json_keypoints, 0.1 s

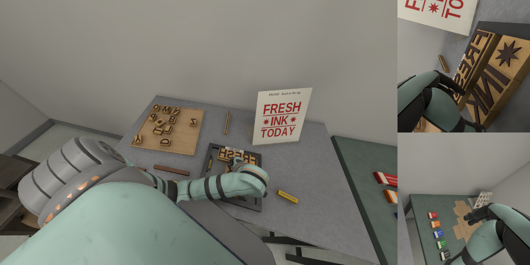R 399 -306 1459, 0 0 -100, 77 -64 0, 81, tips 13 -10 103, 18 89 104, 3 90 105. L 334 77 920, -11 32 -94, -94 -33 0, 37, tips 12 -5 105, 12 -73 105, 6 -36 62. Base. Head 35 50. Camera 72 43 1473, 50 37 -78, 58 -81 -2
{"right": {"points": [398.9, -305.9, 1579.3, 360.1, -273.1, 1459.5, 437.1, -337.9, 1459.1], "thumb": [12.6, -10.3, 103.3], "index": [17.8, 89.0, 104.3], "middle": [3.4, 89.6, 105.3]}, "left": {"points": [347.3, 38.3, 1033.0, 306.9, 67.3, 920.1, 361.1, 86.1, 920.1], "thumb": [12.4, -4.6, 104.6], "index": [12.4, -73.3, 105.4], "middle": [5.7, -36.0, 61.5]}, "base": [0.0, 0.0, 0.000], "head": [0.619, 0.873]}

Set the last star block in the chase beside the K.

{"right": {"points": [398.7, -306.1, 1579.3, 359.9, -273.4, 1459.5, 436.9, -338.1, 1459.1]}, "left": {"points": [348.8, 57.0, 1050.7, 308.6, 86.3, 937.9, 362.2, 104.9, 937.9], "thumb": [12.3, -5.7, 104.6], "index": [12.5, -73.7, 105.4], "middle": [5.7, -36.2, 62.1]}, "head": [0.618, 0.872]}
